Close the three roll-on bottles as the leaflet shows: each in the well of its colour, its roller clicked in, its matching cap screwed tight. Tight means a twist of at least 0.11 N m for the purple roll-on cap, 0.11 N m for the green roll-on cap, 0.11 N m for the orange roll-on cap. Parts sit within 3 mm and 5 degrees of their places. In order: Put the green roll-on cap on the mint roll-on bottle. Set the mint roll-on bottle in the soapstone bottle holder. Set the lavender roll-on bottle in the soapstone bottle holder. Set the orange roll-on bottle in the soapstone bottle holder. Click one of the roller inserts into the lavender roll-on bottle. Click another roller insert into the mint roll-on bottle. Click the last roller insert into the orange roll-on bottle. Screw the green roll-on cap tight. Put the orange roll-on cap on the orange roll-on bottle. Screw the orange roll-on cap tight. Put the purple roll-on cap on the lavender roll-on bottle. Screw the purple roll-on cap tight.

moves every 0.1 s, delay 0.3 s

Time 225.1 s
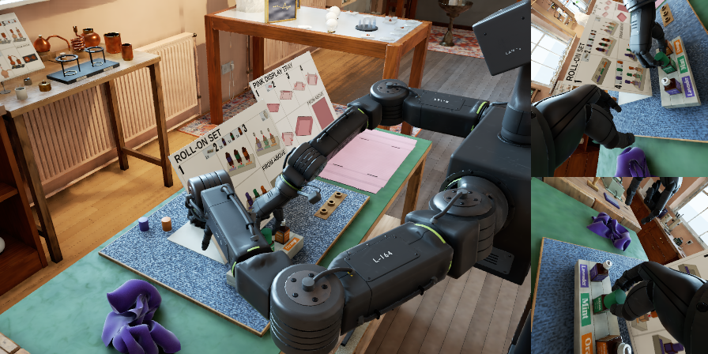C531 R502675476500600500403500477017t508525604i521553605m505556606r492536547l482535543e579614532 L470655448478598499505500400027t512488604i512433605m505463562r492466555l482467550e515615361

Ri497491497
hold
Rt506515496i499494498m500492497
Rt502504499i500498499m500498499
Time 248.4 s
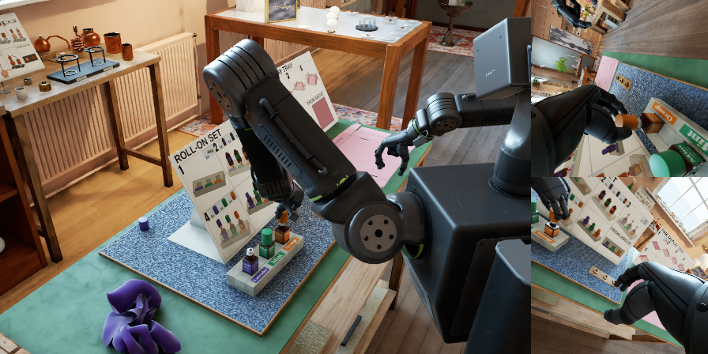C531 R580650511500600500427500568041t512512605i520566606m506567606r492534555l482533550e671598484 L512669490473592530430502429019t512478604i520447605m505445605r491464547l482465543e491563431

L500505499t501487497i499507498
L501505498
L501505499e495507503
L501504499e495506501
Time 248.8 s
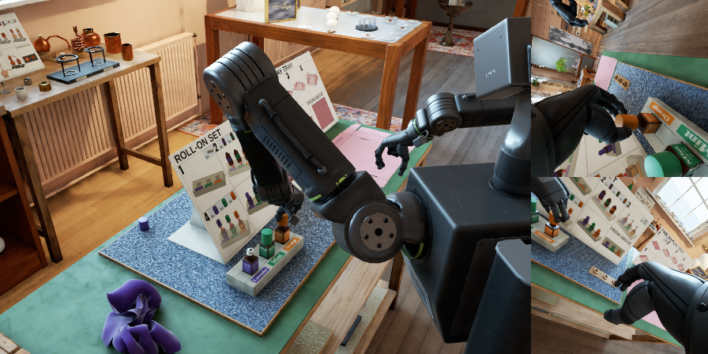C531 R580650511500600500427500568041t512512605i520566606m506567606r492534555l482533550e671598484 L512672490473592530430502429019t512478604i520447605m505446605r491464547l482465543e491564433

Le496505500
L501499499t502486496i498507498m500507497
hold
hold
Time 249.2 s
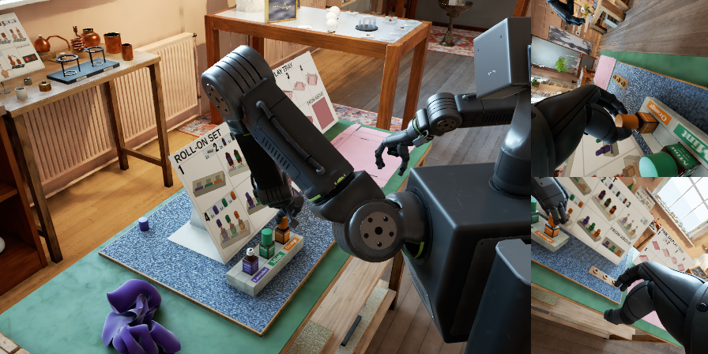C531 R580650511500600500427500568041t512512605i520566606m506567606r492534555l482533550e671598484 L512673490473592530430502429019t512478605i520447605m505445605r491464547l482465543e490566433

hold
hold
hold
Lt502487496
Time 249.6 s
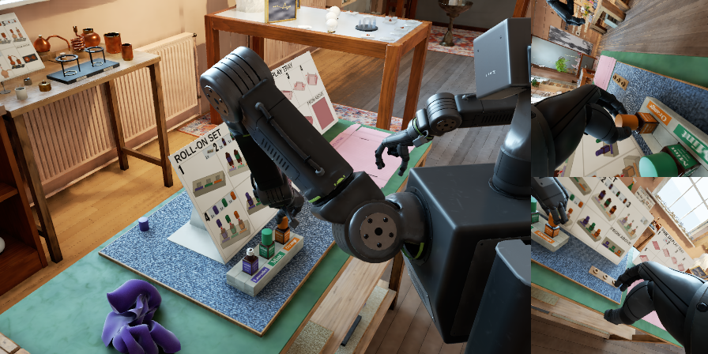C531 R580650511500600500427500568041t512512605i520566606m506567606r492534555l482533550e671598484 L512673490473592530430502429019t512478604i520447605m505446605r491464547l482465543e490566433

Lt501494499i500503499m500503499
Lt499500500i500499500m500499500
Lt500501500
Lt500501500i500498500m500498500
Lt500502500i500498500m500498500
Lt500502500i500498500m500498500
hold
Lt500499500r500500501l500500501
L500499499499501499500t501504500i500494500m500495500r500502503l500501503
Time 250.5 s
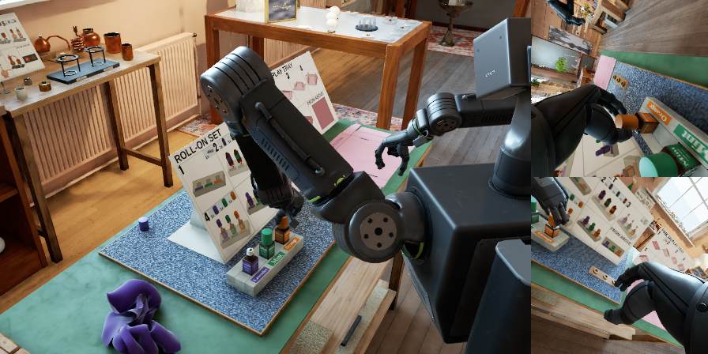C531 R580650511500600500427500568041t512512605i520566606m506567606r492534555l482533550e671598484 L512673490473592530430502429024t512480605i520444605m505443605r491464547l482465543e490566433

L500499499497503498500t501508500i500489500m500490500r500503504l501502503
L500499500495505496500r500501504l501501504
L499499500492508493500r500500503
L499499500489510491500r500500502l500500502
L498498501486512490500r500500502
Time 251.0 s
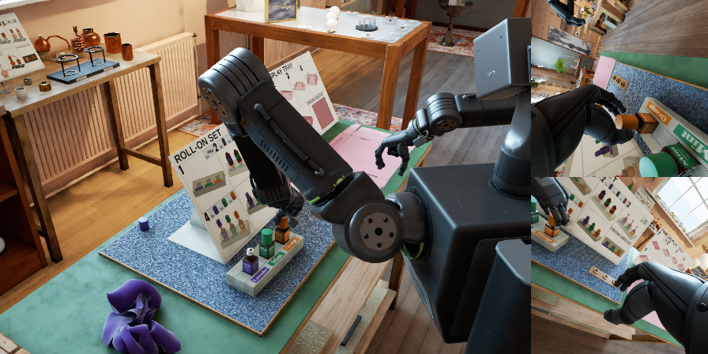C531 R580650511500600500427500568041t512512605i520566606m506567606r492534555l482533550e671598484 L512673490474592529429502430033t513484605i520438606m505438606r491466550l482466545e489567432

L498498501485512490500l500500501
L497498501485512491500r500500502l500500501
L498499501486511492500l500500501
L499499501489509493500l500500501
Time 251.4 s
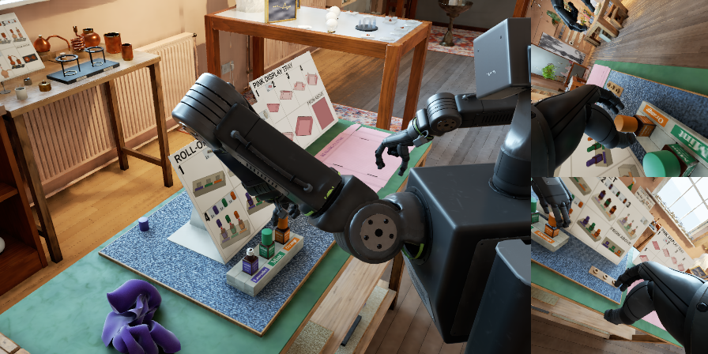C531 R580650511500600500427500568041t512512605i520566606m506567606r492534555l482533550e671598484 L512673490486597519422501438044t513489605i520432606m505432606r491466553l482467548e478576423

L501499500492506495500r500500501
Ll501500501
hold
hold
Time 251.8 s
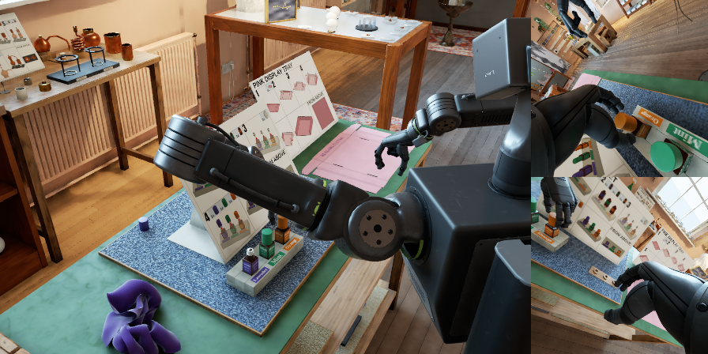C531 R579650511500600500427500568041t512512605i520566606m506567606r492534555l482533550e671598484 L511673490498600504414500449044t513489605i520432606m505432606r491466555l482467549e471589420

hold
Le499504501
Le495512496
Le492520492
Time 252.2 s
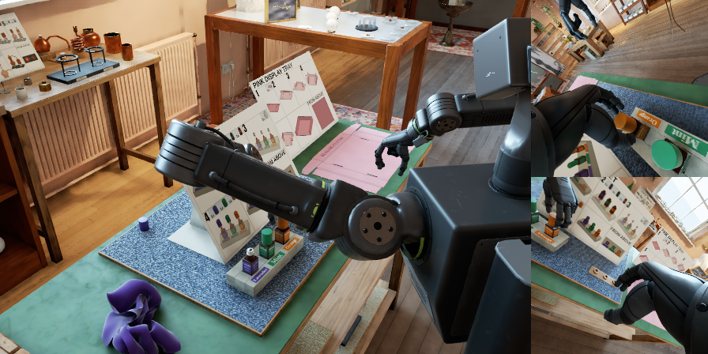C531 R579650511500600500427500568041t512512605i520566606m506567606r492534555l482533550e671598484 L512673490500600500413500451044t513489605i520432606m505432606r492466555l482467550e470591421

Le492524492
Lt500498500i500502500m500502500e492524490
L501499499500495500500t500497500i500501500
L501499499500489500500t500492499i500504499m500504499r500500499l500500499
